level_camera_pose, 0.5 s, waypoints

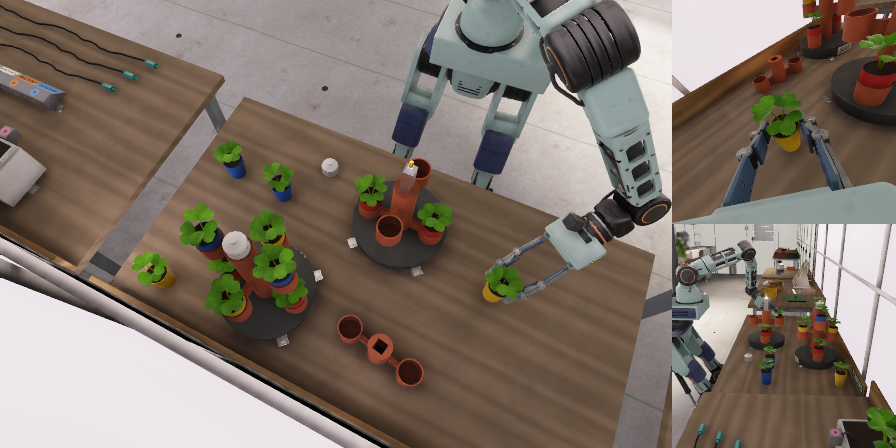R 303 860 247, -77 51 -38, -45 0 90, 48. Base. Camera 949, -4 91 41, 100 5 0
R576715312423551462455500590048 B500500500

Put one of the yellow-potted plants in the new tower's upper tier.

R566689348426567493491500600047
